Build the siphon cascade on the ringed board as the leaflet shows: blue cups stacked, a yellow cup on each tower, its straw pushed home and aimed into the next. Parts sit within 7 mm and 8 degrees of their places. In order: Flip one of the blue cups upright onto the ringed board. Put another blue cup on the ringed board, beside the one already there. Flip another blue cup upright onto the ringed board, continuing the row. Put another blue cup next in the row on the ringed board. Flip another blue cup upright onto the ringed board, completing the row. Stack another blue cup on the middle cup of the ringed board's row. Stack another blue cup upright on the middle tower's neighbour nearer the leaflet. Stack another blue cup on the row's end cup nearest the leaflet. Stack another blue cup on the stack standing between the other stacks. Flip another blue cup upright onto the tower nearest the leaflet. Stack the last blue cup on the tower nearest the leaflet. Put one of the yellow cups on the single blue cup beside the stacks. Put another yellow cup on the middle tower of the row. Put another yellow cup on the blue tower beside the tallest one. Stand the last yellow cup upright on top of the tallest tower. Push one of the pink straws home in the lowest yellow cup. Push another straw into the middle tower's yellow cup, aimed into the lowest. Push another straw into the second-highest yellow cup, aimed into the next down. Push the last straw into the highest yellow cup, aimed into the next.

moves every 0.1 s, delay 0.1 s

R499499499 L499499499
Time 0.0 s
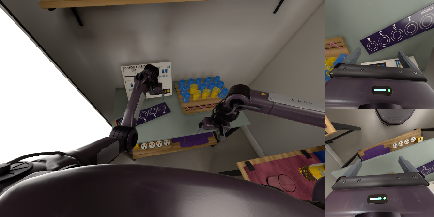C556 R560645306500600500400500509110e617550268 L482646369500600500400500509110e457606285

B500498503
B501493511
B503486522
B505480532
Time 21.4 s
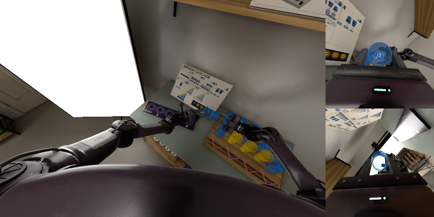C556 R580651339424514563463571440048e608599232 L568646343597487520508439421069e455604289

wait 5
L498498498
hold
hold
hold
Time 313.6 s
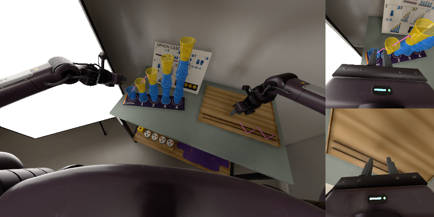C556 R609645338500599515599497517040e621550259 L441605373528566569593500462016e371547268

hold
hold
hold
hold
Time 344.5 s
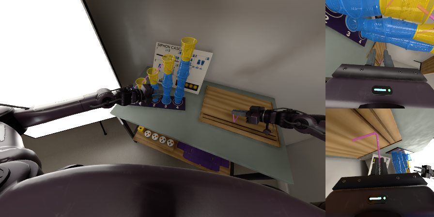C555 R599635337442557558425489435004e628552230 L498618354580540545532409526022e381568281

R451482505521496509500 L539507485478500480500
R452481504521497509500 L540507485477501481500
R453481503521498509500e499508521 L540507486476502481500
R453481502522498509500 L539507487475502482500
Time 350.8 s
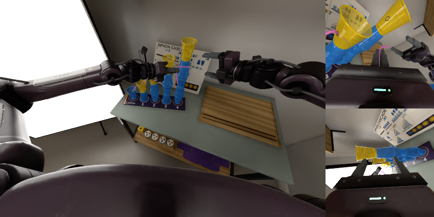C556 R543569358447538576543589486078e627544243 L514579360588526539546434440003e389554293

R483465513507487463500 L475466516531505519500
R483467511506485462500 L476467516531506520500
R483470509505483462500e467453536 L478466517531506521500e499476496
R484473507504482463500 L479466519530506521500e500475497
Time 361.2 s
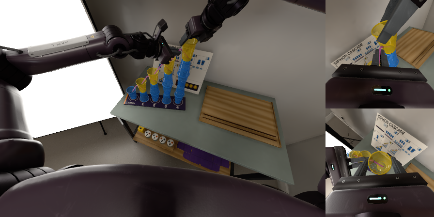C556 R525557377474575560592500540068e594511279 L517569377576538553542533416003e399538300

hold
hold
hold
R501500499500500500510
hold
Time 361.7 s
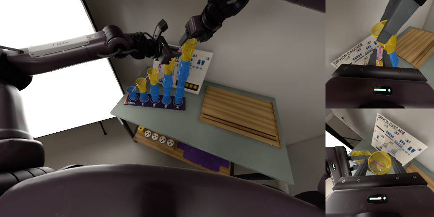C556 R525557377474575560592500540067e594511279 L517569377576538553542533416016e399538301

hold
hold
hold
R500499498
R500497497 L499499497
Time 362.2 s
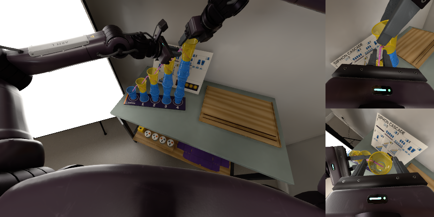C556 R525557377474575560592500540077e594511279 L517569377576538553542533416016e399538301

R501494495 L497498496
R503490492 L494496495
R504487490 L493495493
R504486489 L492494492
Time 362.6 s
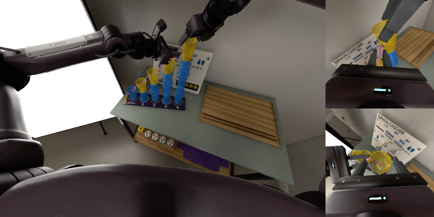C556 R526555375474575560592500540077e595511278 L515568376576538553542533416016e398538299

R504486490e502494493 L491495492
R503489491 L493496494
R502492493 L495497496
R502496496 L498498497
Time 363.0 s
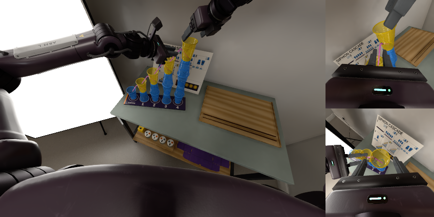C556 R528549371474575560592500540077e596508275 L512566374575538553543533416016e395538297

R501498498 L499499498
hold
hold
hold
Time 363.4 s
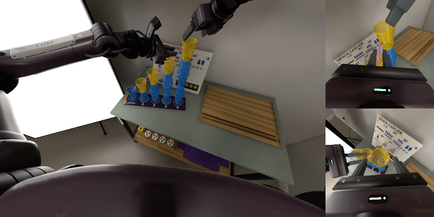C556 R528548371474575560592500540077e597508274 L511566373576538553542533416016e394537296

hold
hold
R500499499 L500499498
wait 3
R501497497 L498498498
R503496495 L495498496
R508499490501501500500 L488499494496496501500
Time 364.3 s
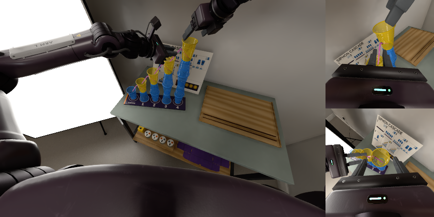C556 R528548370474575560592500540077e597508274 L511566373576538553542533416016e394537296

R514506486 L481502493492491501500e494493493
R522518485501502501500 L471508495489485500500
R530531488501502501500 L463517497486482500500
R533539492502502501500 L458521500487482500500
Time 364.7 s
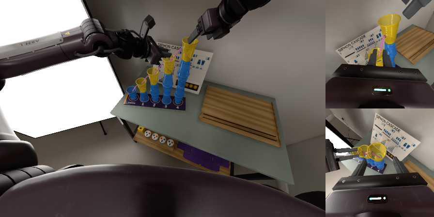C556 R534551366475574562592500538077e604511270 L502567371568545558553525419016e390536292

R533541494502503501500 L455523501489484500500
R533541494501503500500e521523484 L454525500491486500500
R533541495501502500500e518522484 L454524500493487500500
R533541495502502500500e517524484 L455523500493488500500
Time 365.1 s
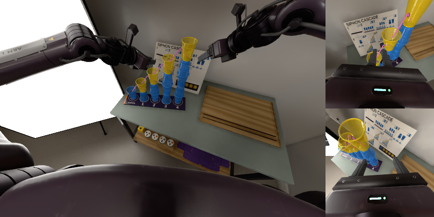C556 R549569363476573564594500535077e615522262 L482578371553555565572511432016e382539285

R533541496502503501500 L456524500493488500500
R533541496502503501500 L456524500494488500500
R533541496502504501500 L456524500495488500500
R531537497503504501500 L459521500495488499500
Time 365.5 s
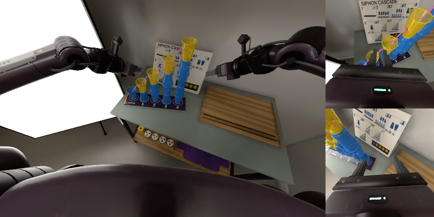C556 R564588362478571567595500531077e622533254 L463589372541562567584505445016e376543277

R528532497503505501500 L463518500496489499500
R520522498503505501500 L473512500497492500500
R513513499503505501500 L483507500498495500500
R507505499 L492503500
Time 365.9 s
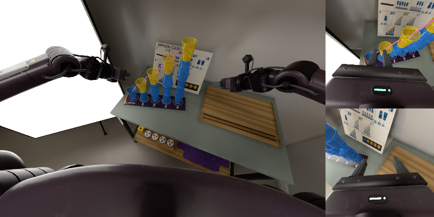C556 R575602361482568571597500524077e626541247 L447597373531566569591501459016e373545271

R502502499501501500500 L497501500
hold
R499499499
hold
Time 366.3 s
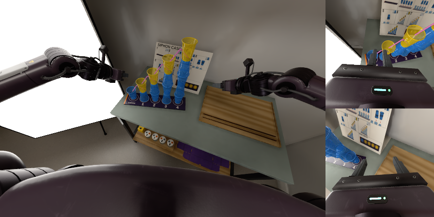C556 R577604361484566573598500521077e626542246 L445598373530566569592500460016e373546270

hold
R499498499
hold
hold
hold
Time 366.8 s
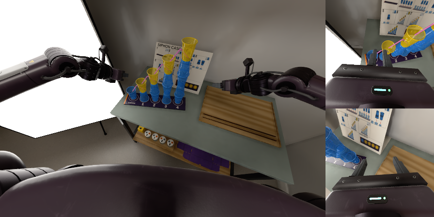C556 R577604361484566573598500521077e626542246 L445598373530566569592500460016e373546270

hold
hold
hold
hold
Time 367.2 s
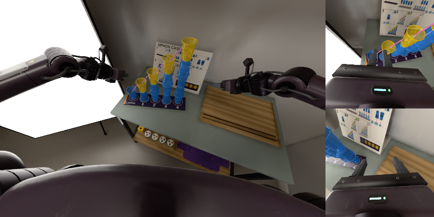C556 R577604361484566573598500521077e626542246 L445598373530566569592500460016e373546270

hold
hold
hold
hold
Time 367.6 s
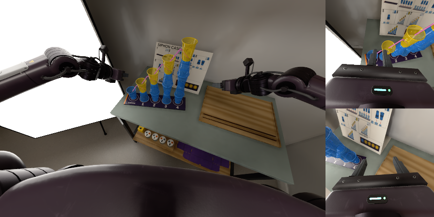C556 R577604361484566573598500521077e626542246 L445598373530566569592500460016e373546270

done
